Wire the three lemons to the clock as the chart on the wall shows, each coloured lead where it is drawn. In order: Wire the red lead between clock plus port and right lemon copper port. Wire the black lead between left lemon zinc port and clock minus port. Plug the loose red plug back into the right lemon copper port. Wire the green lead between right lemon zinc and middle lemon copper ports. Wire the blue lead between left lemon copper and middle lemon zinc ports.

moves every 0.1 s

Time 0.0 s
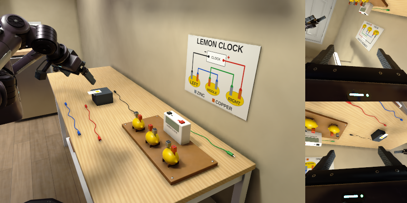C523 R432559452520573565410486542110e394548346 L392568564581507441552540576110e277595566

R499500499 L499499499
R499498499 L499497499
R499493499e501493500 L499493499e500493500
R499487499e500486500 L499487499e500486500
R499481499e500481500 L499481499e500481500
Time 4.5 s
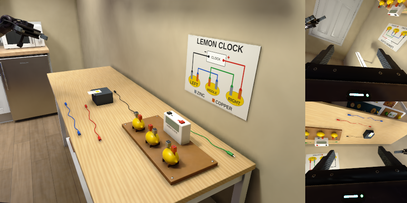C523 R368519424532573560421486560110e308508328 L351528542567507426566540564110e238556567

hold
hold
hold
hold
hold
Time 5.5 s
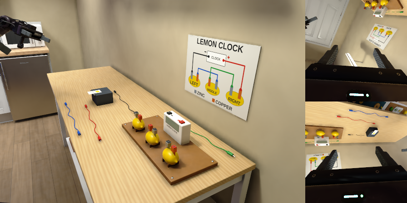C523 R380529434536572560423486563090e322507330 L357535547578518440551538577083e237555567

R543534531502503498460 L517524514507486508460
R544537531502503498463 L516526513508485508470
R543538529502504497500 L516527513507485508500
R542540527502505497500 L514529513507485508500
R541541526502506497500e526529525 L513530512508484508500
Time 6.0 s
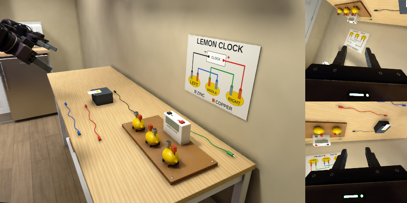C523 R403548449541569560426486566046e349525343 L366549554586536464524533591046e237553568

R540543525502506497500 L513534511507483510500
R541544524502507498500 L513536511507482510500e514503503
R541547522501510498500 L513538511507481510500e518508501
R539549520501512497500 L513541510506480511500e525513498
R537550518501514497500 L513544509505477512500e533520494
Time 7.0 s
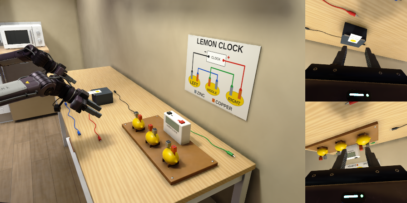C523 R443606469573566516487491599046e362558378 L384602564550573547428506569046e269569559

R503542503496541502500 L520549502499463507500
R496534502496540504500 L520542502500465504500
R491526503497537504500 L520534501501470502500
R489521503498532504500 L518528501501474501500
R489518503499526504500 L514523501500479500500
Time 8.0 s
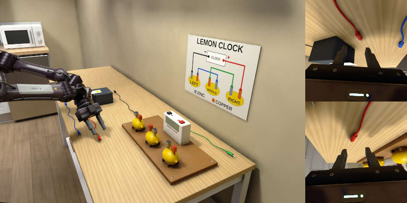C523 R439630472552573455566500575046e359563426 L398629566502574567400500504046e310563534

hold
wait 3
R498498499 L498498499
R497497498 L497498499
L497498499
hold
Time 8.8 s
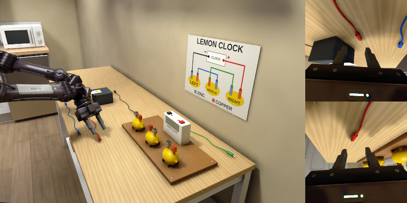C523 R439629472552573455566500575046e359563426 L398629566502574567400500504046e309563535

hold
R497507500 L497504499500500500490
R496516502 L497510497
R497517501 L497514497
R498513500500500500500 L497515498
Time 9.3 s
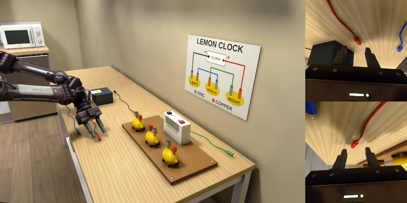C523 R438635473552573455566500575046e357563430 L397634565502574567400500504046e310564533

R498510499 L497514499
R498508499 L498511499
R498505498 L498507499
R497502498 L498503499
R497502498 L498502499500501500500
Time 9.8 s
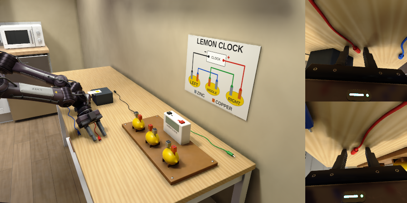C523 R438639473552572455566500575046e356561435 L397639565502574567400500503036e312563530

hold
hold
R497502498500500501460 L498502499500500500464
R497502498500500501460
R497502498501500501460 L498502499499500500500
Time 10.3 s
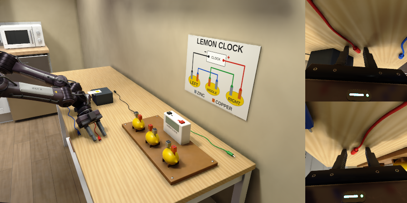C523 R438639473552572455566500575046e355560436 L397639565503574568400500504036e312563529

hold
R499502499500500500468
R500502500
hold
R499502498501500501500
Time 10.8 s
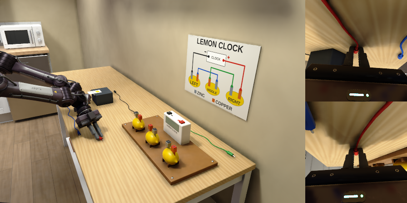C523 R438639473552572454566500575011e355560437 L397639564503574567400500504012e312563529

hold
hold
hold
hold
R500490499501499500500 L500489500499501498500
R501479499503498498500 L500478498499502496500
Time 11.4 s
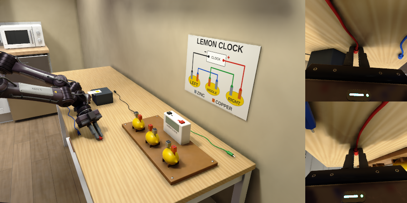C523 R438638473552573456565500576011e356562433 L397638564504575566400501505012e310564531

R502479500510495495500 L498479491496504489500
R502486502516492493500 L495486483492507481500
R500491504522491492500 L492489477487508476500e452516528
R496495508529491491500 L491490473481508472500
R490495508535494493500e484519447 L490485472475505471500
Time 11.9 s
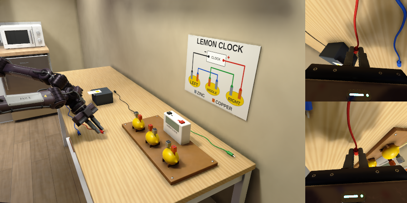C523 R439631476566574489552465578011e357570405 L395630555539579548408538512012e286573547

R482490505538498496500 L488476473471502473500
R475484501539502499500 L487466475468500475500
R469480497539505503500 L485460476466498478500e461519481
R466480493536506506500 L485460479466498483500
R467483491532505508500 L487464481468499488500
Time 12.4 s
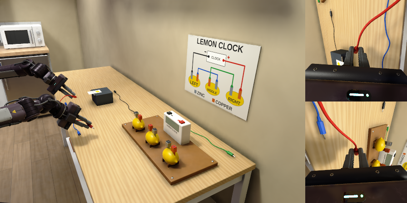C523 R424623476567564537555423532011e339580379 L388611541572569503433571476012e261583541

R471488491526503508500 L490472482472499492500
R476493492520502508500 L492479484477500495500
R482496494514501507500 L494485488483501497500
R488498496509500505500 L496491492489502499500
R493500498505499503500 L498496495494501500500
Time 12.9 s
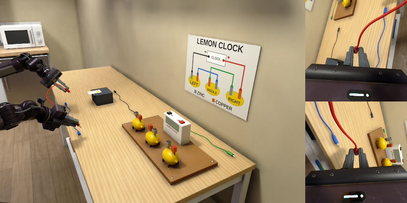C523 R413619473561556556566425503011e326581369 L383601534578559478439562451012e260586536

R497500499 L499498498497500500500
hold
hold
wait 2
L499500500
R500500500 L500500501
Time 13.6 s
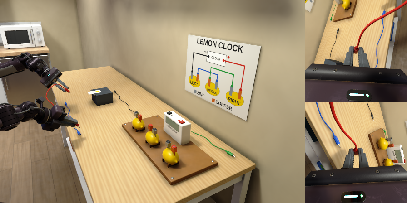C523 R412619472560556557567426502011e326581368 L383601534577559476439560449012e260586536

R500500501
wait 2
L499499499
hold
B504499498
B510497494
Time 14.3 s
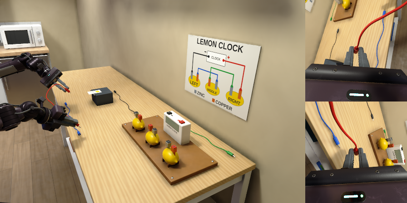C523 R413619473560556557567426502011e326581369 L384601534577559476439560449012e261586536

B518495489
B525493485
B531492481
B537490478
B542488475
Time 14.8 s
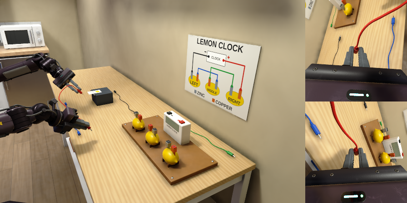C523 R430619466564556553567426498011e337581367 L405601528576559471436560453012e282586539

B545487473
B548486471
B550486470
B551485469
B551485469
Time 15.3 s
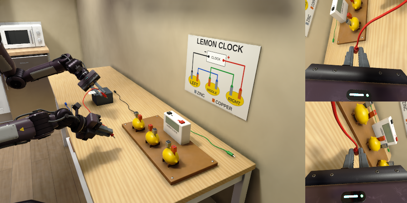C523 R458619450569556546566426491011e355581363 L441601515572559463431560461012e320586539

B550486470
B548487471
B544487473
B540488476
B535490479
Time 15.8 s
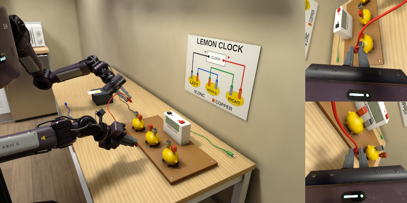C523 R484619432574556538565426484011e372581356 L474601499568559455427560468012e356586536

B529492482
B523494486
B516496490
B508498495
hold
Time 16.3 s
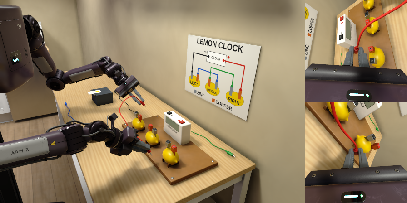C523 R495619423575556535564426480011e378581353 L488601490565559452425560472012e371586533

hold
hold
hold
hold
hold
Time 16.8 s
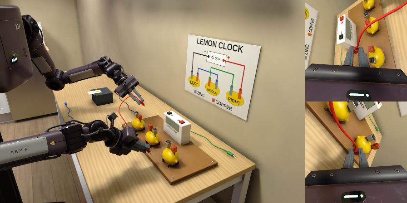C523 R495619423575556535564426481011e379581353 L487601491565559452425560472012e371586533

hold
hold
hold
hold
R502496500504501503500 L506494496498494505500
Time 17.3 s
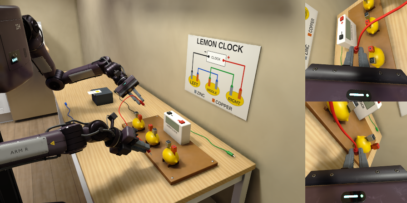C523 R494619423575556535564426481011e379581353 L487601491565559452425560472012e371586533

R506491501508503507500 L513487491496488510500
R510489500513506511500 L521485484495483514500
R513488497516508513500 L529486478493477517500
R515486495519509516500 L537488471490471516500
R518484494521511519500 L542491466488467513500
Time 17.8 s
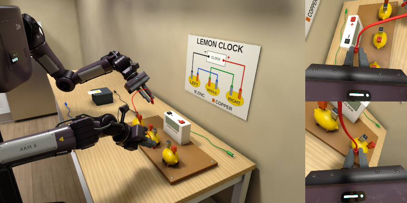C523 R501613422568561541573449455011e385583359 L501594481563571468430535437012e392583520

R521481495520511520500 L544495464486465508500
R524477496517511519500 L544497466484465504500
R525477498513509517500 L541499472485468499500
R523480501510507514500 L537501479487472496500
R519488503507505510500 L529506486490478496500
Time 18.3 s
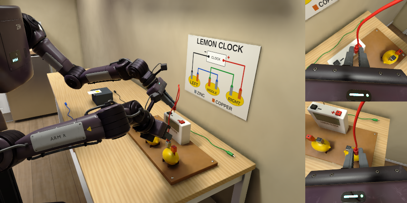C523 R513603420556567549573488433011e406579370 L523593463569571488474509404012e408574509

R514496503505503507500 L520510491492484496500
R507503502502502504500 L510511497496491497500
R501507501500501502500 L503510500498496498500
R498505501 L499506502
hold
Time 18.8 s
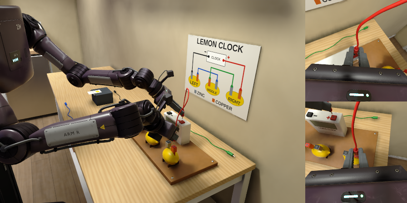C523 R519604421551569551570500429011e411576372 L531599459574567496495500400012e411571505

hold
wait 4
R499499501
hold
hold
R499502501501500499500 L499502502
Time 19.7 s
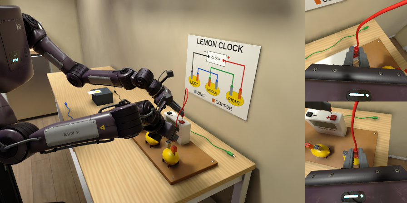C523 R519604421551569551570500429011e411576372 L531599460574567496495500400012e411571505

R499505502502500498500 L499506503500500501500
R498506502 L498507503
R499505501 L498506501
R499506501 L499506501
R498507501 L499506501
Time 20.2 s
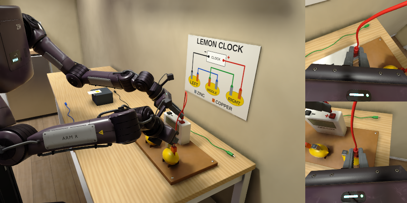C523 R519607421553567552570500429011e409577372 L531602460573568496495500400012e411572505

R498507500 L498508502
R498510500 L499511502
R498513500 L499514502
R498513500 L499514502
R498515501 L499517502
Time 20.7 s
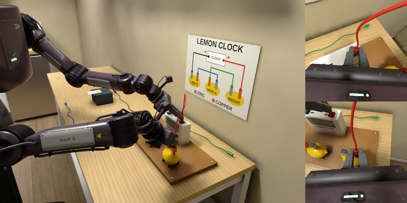C523 R519610421554565553570499429011e408578372 L531605460575566496495499400012e410572505

R499517501 L499519502
hold
hold
R499507501 L499508501
R499502501498500503514 L499502501500500504514
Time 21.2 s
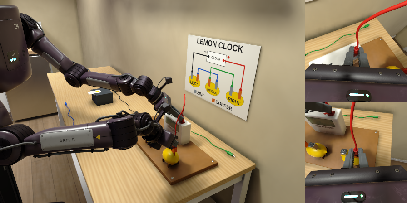C523 R519611421554566553570499429011e409578373 L531606460575566496495500400012e411572505

R498501501 L499501501
hold
hold
hold
L498498501
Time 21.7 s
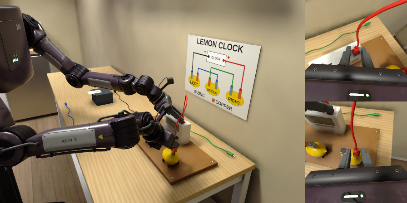C523 R519612421553567552570500429025e408578372 L532607460573568496495499400026e410572505

hold
R498498500
hold
hold
hold
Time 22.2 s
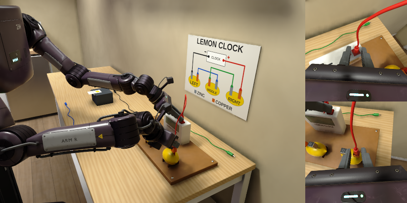C523 R519611421553567552570500429025e409578372 L531606460573568496495499400026e410572505

R491493493 L488493501
R483487485 L475488504501500500500
R479486483 L466490517508502499500e485510528
R481489487 L464494531514504498500
R487493492500500499500 L465503546518506499500
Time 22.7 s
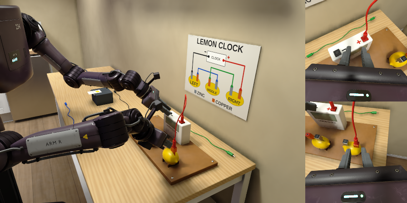C523 R511606414553567552570499429025e403580367 L517602469575566503491514401026e403577517

R492496496 L469509556521507500520
R495497498500500499500 L472513561522508501500
R496498498499500498500 L473514563522507503500
R497498498 L474514563522507504500
R497498498500500498500 L475513563521506505500
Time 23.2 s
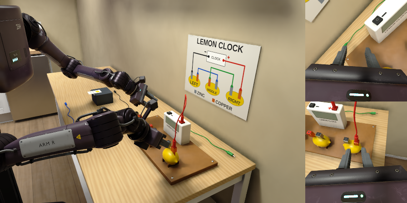C523 R509605412555566551570497429025e400581366 L502609503574565519477551417046e390573544

R497499498500500498500 L475514563521505506500
R497499498 L476514563521505508500e483478533
R498498498499499499500 L476514563520504509500
R499498498499499498500 L476513563519503510500
R498498497499499498500 L475513562518503512500
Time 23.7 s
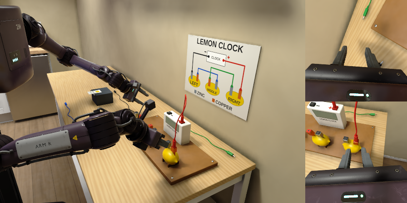C523 R508604411556565551571494429025e398581365 L490617539566565539460573445046e379561562

R497498497499499498500 L475512562518503513500
R498497497498499498500 L474511562517502515500
R498498496 L473511563516501516500
R498498496499499499500 L472510563515500517500
R498498496498498499500 L471509561514499518500
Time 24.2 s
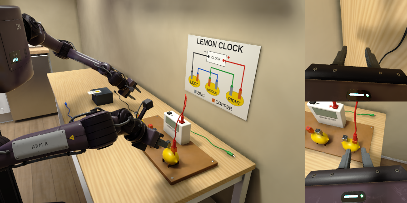C523 R508604409557565550572490431025e397581363 L476623574547567558437571469046e372553570

R498498496498498499500 L469507560513498520500
R498499496498498499500 L467506560511497521500
R497499496498498499500 L465503559509495522500e505498500
R497498496497498499500 L462502557507494524500
R497498496497498500500 L459500555504493525500
